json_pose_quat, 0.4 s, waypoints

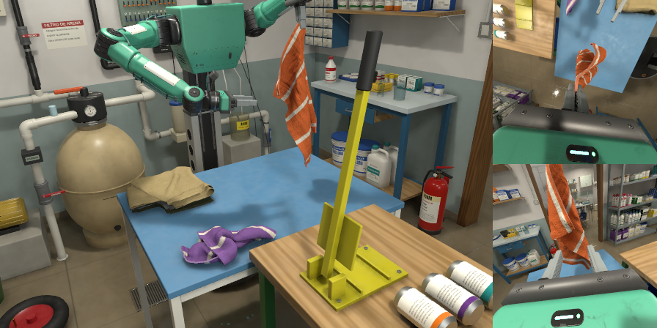R 689 -120 1215, 26 96 -13, 97 -26 0, 50. L 718 78 1457, 21 -3 -98, -98 0 -21, 3. Base. Camera 1905 -784 1586, -81 42 -41, 48 88 -5
{"right": {"position": [0.689, -0.120, 1.215], "rotation": [0.400, -0.597, -0.459, -0.522], "gripper": 0.050}, "left": {"position": [0.718, 0.078, 1.457], "rotation": [0.067, -0.701, 0.705, -0.085], "gripper": 0.003}, "base": [0.000, 0.000, 0.000]}

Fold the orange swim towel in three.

{"right": {"position": [0.690, -0.121, 1.215]}, "left": {"position": [0.719, 0.078, 1.457], "rotation": [0.067, -0.701, 0.705, -0.086], "gripper": 0.000}}
